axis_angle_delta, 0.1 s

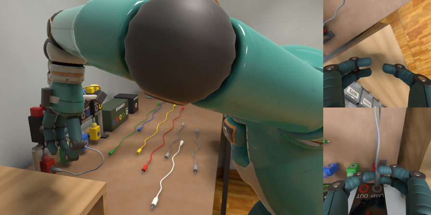R 620 -11 140, 11 -1 -99, 23 97 1, 3, tips 0 -11 129, 12 8 130, -12 10 131. L 545 179 184, 13 9 -99, -65 76 -1, 19, tips 0 19 130, 12 -18 130, -12 -18 130. Base. Camera 368 627 414, -3 -96 -29, -100 3 0

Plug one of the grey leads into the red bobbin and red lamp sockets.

right position: 0.6 -0.2 -0.1; rotation: -0.35 -0.91 -0.22 0.1; gripper: 0.0; thumb: 0.0 1.6 -1.1; index: 0.0 -1.2 -0.7; middle: 0.0 -1.5 -0.8
left gripper: 1.9; thumb: 0.0 0.0 0.0; index: 0.0 0.0 0.0; middle: 0.0 0.0 0.0
base: 0.0 0.0 0.0
